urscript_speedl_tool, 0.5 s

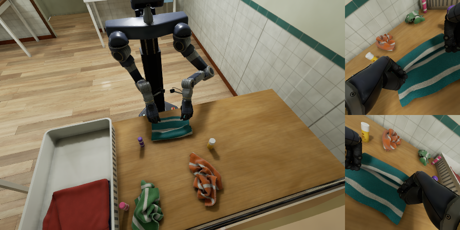R -106 864 596, 18 98 -1, 19 -5 -98, 0, tips 13 45 123, 22 51 126, 3 52 125, -13 51 122, -28 53 110. L 58 873 621, -16 98 -6, -12 4 99, 0, tips 13 -46 121, 22 -49 125, 4 -51 124, -13 -51 121, -28 -53 109. Base. Camera 1733, -1 80 59, 100 1 0

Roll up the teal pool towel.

speedl(in_tool([-0.004, 0.082, 0.005, 0.10, 0.00, 0.03]), a=5) # right
rq_move(139) # right
set_thumb([-0.001, -0.061, 0.004]) # right
set_index([0.002, 0.051, 0.004]) # right
set_middle([0.001, 0.049, 0.001]) # right
set_ring([0.000, 0.049, 0.000]) # right
set_little([-0.001, 0.049, -0.001]) # right
speedl(in_tool([-0.004, -0.076, -0.001, -0.08, 0.01, -0.08]), a=5) # left
rq_move(137) # left
set_thumb([-0.005, 0.083, 0.017]) # left
set_index([0.004, -0.070, 0.011]) # left
set_middle([-0.001, -0.058, 0.006]) # left
set_ring([0.000, -0.051, 0.000]) # left
set_little([0.001, -0.046, 0.001]) # left
set_base([0.000, 0.000, 0.000])
